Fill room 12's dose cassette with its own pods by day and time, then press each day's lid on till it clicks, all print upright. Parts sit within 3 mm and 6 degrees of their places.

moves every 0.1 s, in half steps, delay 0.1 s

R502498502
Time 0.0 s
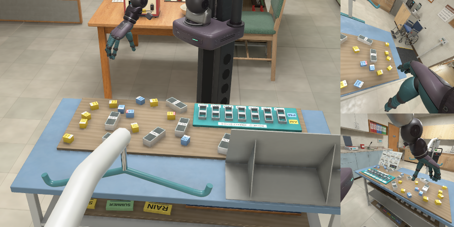C534 R448704677500600500426500433096t515488623i521606624m504606625r487607622l472604602e514591740

B501501503
B502502512
B504504525
B505506537
B507508547
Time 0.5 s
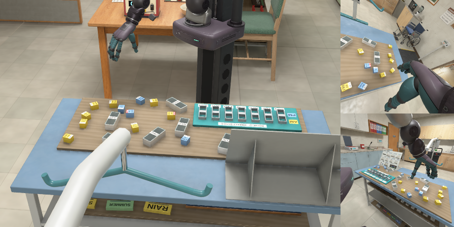C534 R453704671500600500429500429096t515488623i521606624m504606625r487607622l472604602e515591738

B508510556
B510511565
B510512571
B511513575
B511513576
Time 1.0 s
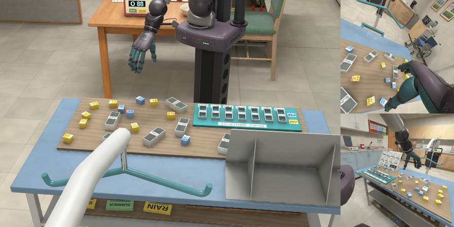C534 R479704644500600500448500415096t515488623i521606624m504606625r487607622l472604602e523591725

B511513577
B511513575
B510512571
B509511565
B508510557
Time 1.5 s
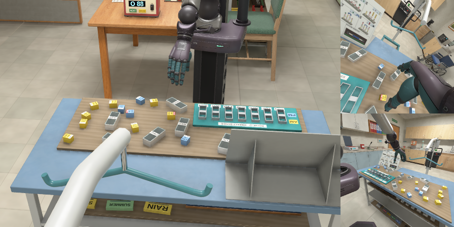C534 R517704622500600500474500404096t515488623i521606624m504606625r487607622l472604602e537590711

B507508548
B506506537
B504504526
B502502514
hold
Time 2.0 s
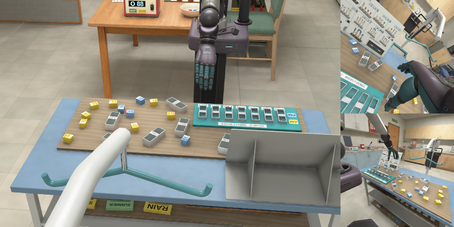C534 R539704615500600500488500401096t515488623i521606624m504606625r487607622l472604602e547590706

hold
hold
hold
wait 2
Ri501500500r500492501l500499501
Ri502500500m501500500r500462496l502480507
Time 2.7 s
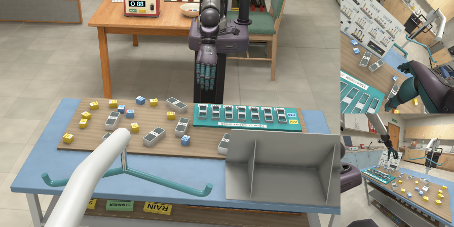C534 R539704615500600500488500401096t515488623i521606624m504606625r487607622l472604602e547591705

Rm502500500r502437471l505448498
Ri502500500m502500500r502447450l507438471
Rr502474452l505459452
Rr501496473l502487464
Rl500500483
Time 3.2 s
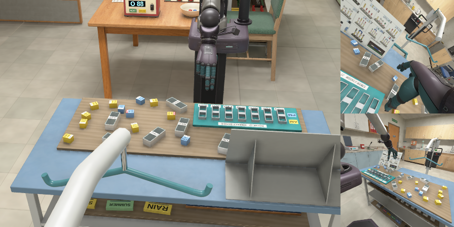C534 R539704615500600500488500401096t515488623i524605624m506606625r489540576l479538578e547591705

Rr500501497
R491500504t500511501i500485501m500488500r500500499l501501497
R476504507500504500500t500512501
R451514509500506500500t500514501i500488500m500488500
R422522511500510500500t500512500i500489500m500488500l500500499
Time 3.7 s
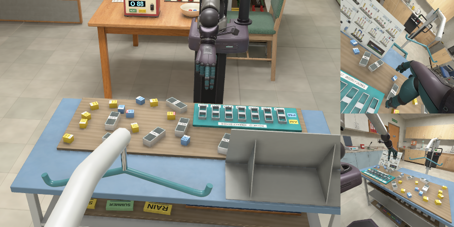C534 R538704615500600500488500401083t515497624i524593626m506597625r490540566l479539560e546591705

R392530515500514500500t500512500i500488500m500488500
R369538518500518500500t500512500i500488500m500488500
R356542519500520500500t500511500i500489500m500488500
R350544520498520500500t500510500i500495500m500489500
R348544521498520500500t500502500i500496500m500495500
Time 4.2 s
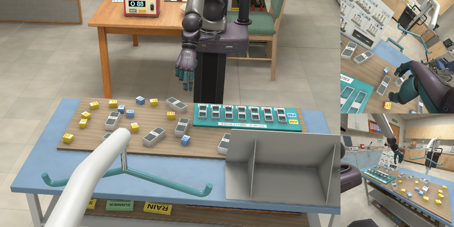C534 R516711617500600501478501402048t515515625i524576626m506579625r490540566l479539559e534593702

R347544523498520500500t500502500m500497500
R348544521500520500500i500497500
R348544521500520500500t501511498i499494499m500494498r500500498l500500499
R348544521500522502500t500504499i500498499m500498499r500500499l501500500
R348544521500522502500t499500500i500502500m500501500r500500501l500500501
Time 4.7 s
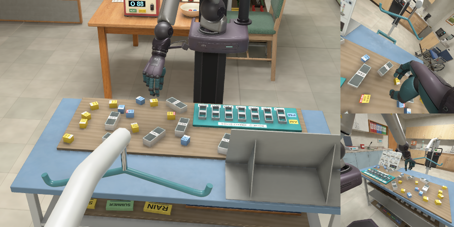C534 R484720621500600500464500407034t515521624i524570625m506571625r490540566l479539559e512601701

R350544520500520502500t499496501r500500501l500500501
R350546520500520500500
R350546520500520500500
R350544522500522502500
R350544522500522502500
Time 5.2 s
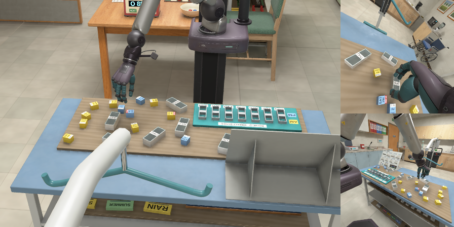C534 R452730625501600500450501413036t515521624i524572625m506572625r490540566l478539560e495613700

R350544522498520502500
R354540521498520502500
R365536519500518502500
R388528516500516502500
R415524512500512502500
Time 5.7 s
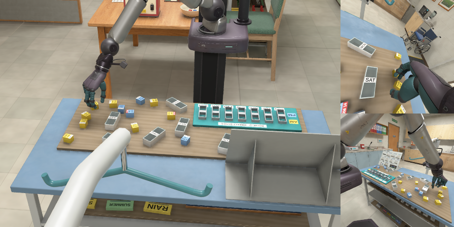C534 R421739629500600500438500421036t515521624i524572625m506572625r490540566l478539560e482629700

R445522508500508502500
R472520506
R491516504
R500510502
R502506500
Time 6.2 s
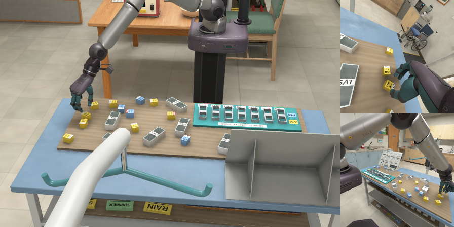C534 R409744630500600500434500425036t515521624i524572625m506572625r490540566l478539560e477638698

R502502500
hold
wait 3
R503496503
hold
hold
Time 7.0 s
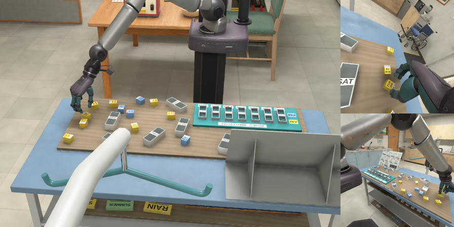C534 R409745630500600500434500425036t515521624i524572625m506572625r490540566l478539560e477639698

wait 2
R503510503
R503526503500502498500
R503538503
R502540500t500506500i500495500m500496500
R502530500
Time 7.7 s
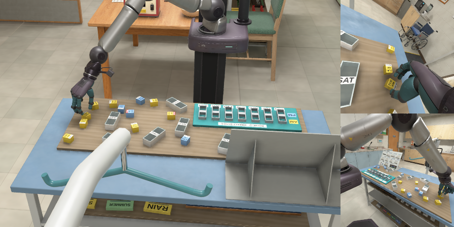C534 R409749630500600500433500425036t515521624i524572625m506572625r490540566l478539560e476641698

R502518500t500506500i500495500m500496500
R502508502t500505500i500495500m500496500
Rt500504500i500495500m500496500
Rt500499500i500500499m500496500
Rt500503499i500498499m500499500
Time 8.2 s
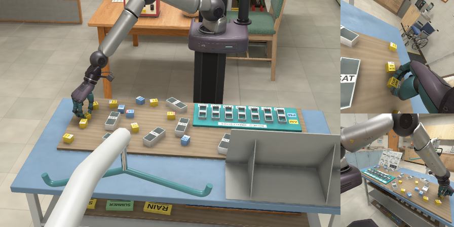C534 R409753630501600500433501426023t515527625i524565626m506566625r490540566l478539560e475644697

Rt501509498i499496499m500498499r500501498l501500498
Rt501514496i499493499m500496498r500500497l501500497
Rm500495498r500500497
Rt501513496i499493498r500500497l501500497
Rm500494498r500500497
Rr500500497l501500498
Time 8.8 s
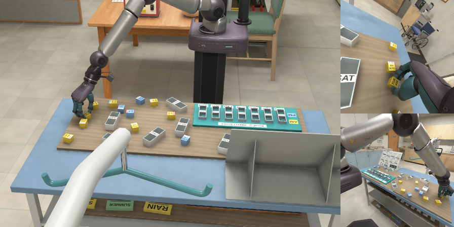C534 R409753630501600500433501426021t515529624i524565625m506566625r490540562l479539556e475644697

Rr500500497l500500498
hold
R502490500t501513497r500501497l500500498
R502478500500498502500
R506462499
R512448501500500502500r499501499l500501499
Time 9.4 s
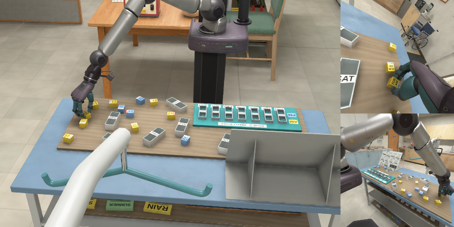C534 R409751630500600500434500425021t515529624i524565625m506566625r490541558l479539553e476643697

R529440500500504502500
R549436499500506500500
R581446496500510500500t502513497r500501499l500501499
R608462495500514500500
R632480495500518500500
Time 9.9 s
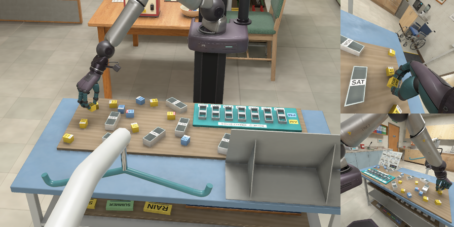C534 R418740629499600500431500428021t515529624i524565625m506566625r490542557l478541552e483631696

R646490496500522500500
R655496496500522500500
R659498497500522500500
R659498497500522500500
R659498497500522500500
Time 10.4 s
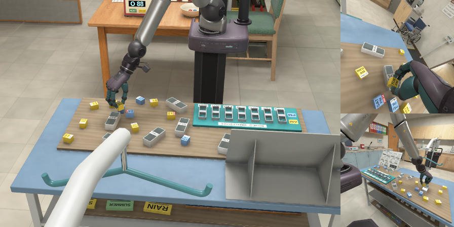C534 R449739628499600499421499439021t515529624i524565625m506566625r490542556l478541551e507617682

R659498497500522500500
R659498497502522500500
R657498494502522500500
R655498494502522500500
R653500493500522500500
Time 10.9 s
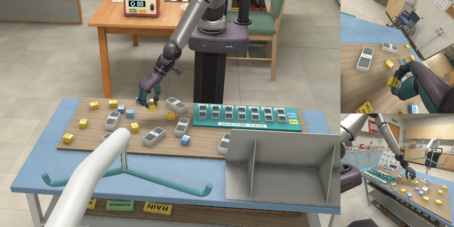C534 R482739627500600500412500453021t515529624i524565625m506566625r490542556l478541551e545614668

R653500493500520500500
R654498491500520500500
R656498492500520500500
R658498490500520500500
R659498493500520500500e680616604
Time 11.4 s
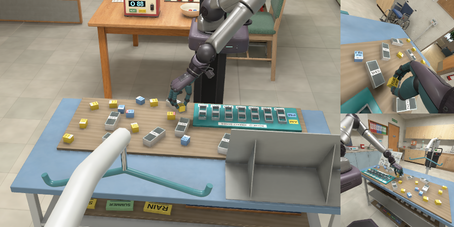C534 R514739626500600500405500468021t515529624i524565625m506566625r490542556l478541551e594630671

R659498493500520500500
R659498495500522500500
R657500494500522500500
R657500496500522500500
R657500494500522498500e550558579
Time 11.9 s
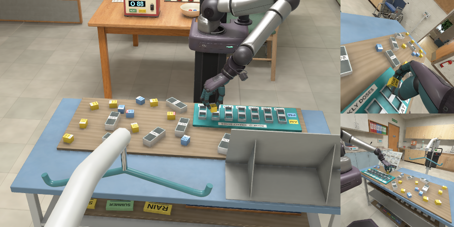C534 R548739624499600500402499482021t515529624i524565625m506566625r490542556l478541551e625651693

R657500494500522498500e537548566
R657500494500522498500
R657502496500522498500
R651500495500522500500
R643502495500520498500e508528512
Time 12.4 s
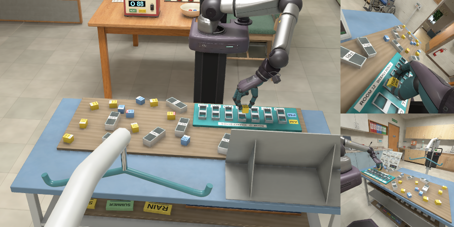C534 R581739622499600500400499498021t515529624i524565625m506566625r490542556l478541551e633661707

R624506497500518498500e504526501
R597512497500514498500
R564518498
R533520499
R514518501500502498500
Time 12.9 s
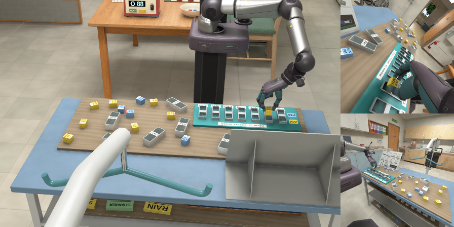C534 R603742622499600500400499509021t515529624i524565625m506566625r490542556l478541551e634666708

R504512501
R500508502
hold
hold
hold
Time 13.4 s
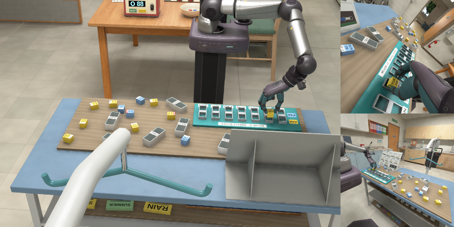C534 R605744622500600500400500510021t515529624i524565625m506566625r490542556l478541551e634667707

hold
hold
R496498501
R493500503
hold
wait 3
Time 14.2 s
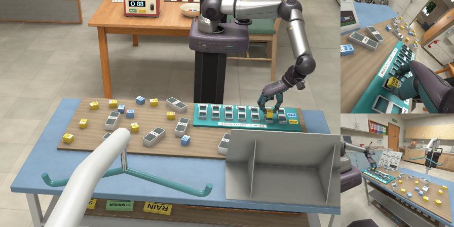C534 R604744622500600500400500510021t515529624i524565625m506566625r490542556l478541551e634667707

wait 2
R500502500498502500500
R500508498
R500514500498502500500
R498520500
R498524502
R498524502
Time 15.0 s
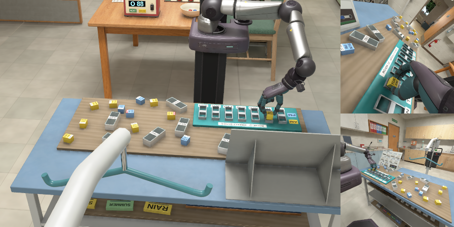C534 R604747621500600499401500511021t515529624i524565625m506566625r490542556l478541551e633668706

R500516502
R500508502
hold
hold
hold
Rt501510497i500495499m499495498r500501500l500501500
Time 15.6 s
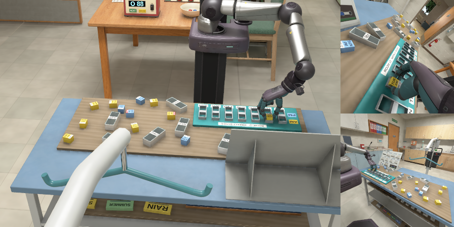C534 R604750621500600499401500511021t515529624i524565625m506566625r490542556l478541551e633670706

R498500502t500503499i500498499m500498499l500501500
R498498502t500499500i500501500m500501500r500499500l500499500
R498496502t500497500i500503500m500503500r500499500l500499500
R500484502t500495500i500505500m500505500
R500472502t500498500i500502500m500502500r500499502l501500501
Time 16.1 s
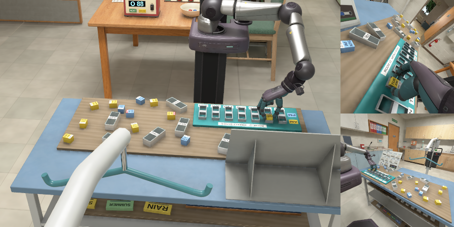C534 R604750621500600499401500511026t515526624i524567625m506568625r490542556l478541551e633670705

R498460498498498500500t500494500i500505500m500505500r500500503l501500503
R498452491498492500500t500496500r500499503l501499503
R497450475500480500500r500499506l501499506e498480500
R498454454500468500500e496486491
R499468430500450500500r500500504l500499504e493490478
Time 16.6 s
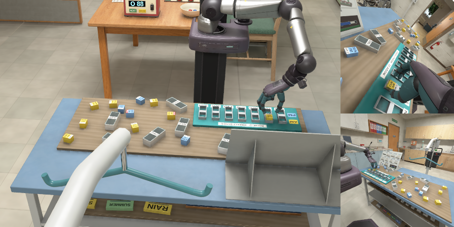C534 R604742618500600499400500504038t515520624i524573625m506573625r490540562l479540556e633666706

R500480410500436500500r500500502l500500502e490492473
R501492396500426500500r500500502l500500501e486492464
R499496385500420500500e480490452
R500498381500416500500e474484443
R499498379498414500500
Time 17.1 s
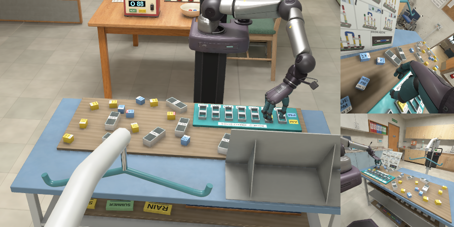C534 R605739598501600500410501457038t515520624i524573625m506573625r490540566l479539559e631664700

R500506381498414500500
R500512381498414500500
R501520387498420500500
R500520398498428500500
R500520420496442499500
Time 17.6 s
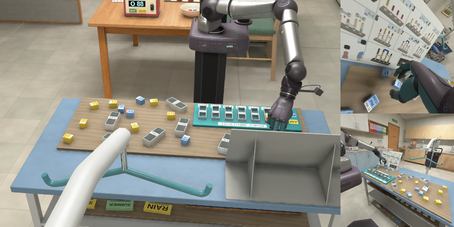C534 R605741573500600501450501413038t515520624i524573625m506573625r490540566l479539559e621658683

R499518440496458499500
R499518467496474499500
R499518485
R500516498
R500510502
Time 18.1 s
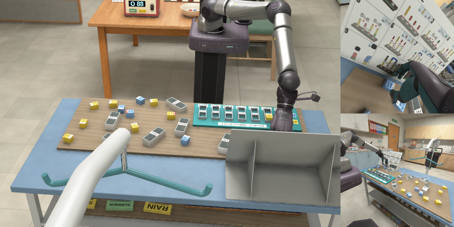C534 R605745563500600500473500404038t515520624i524573625m506573625r490540566l479539559e611657672

R500506502
hold
hold
hold
R500518502
R499536504502500500500t500505500i500495500m500496500
